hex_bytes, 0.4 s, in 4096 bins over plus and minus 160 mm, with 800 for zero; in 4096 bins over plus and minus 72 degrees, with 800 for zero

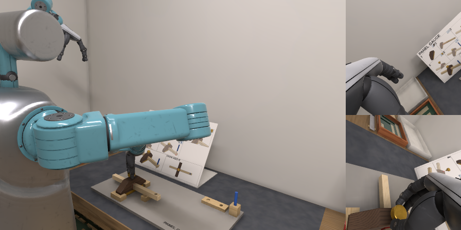R -148 459 915, 0 100 -1, -23 1 97, 22, tips 14 28 124, 23 66 125, 6 65 125. L -424 19 1078, 0 100 0, -61 0 -79, 96, tips 15 12 123, 21 -106 124, 4 -106 125. Base. Camera 553, 1 23 97, 100 -4 0

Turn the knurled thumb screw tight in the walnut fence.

7FD80A8007F980CCFEEBD800800800800800800800800800800800800800800800000800800800800800800800800800800800800
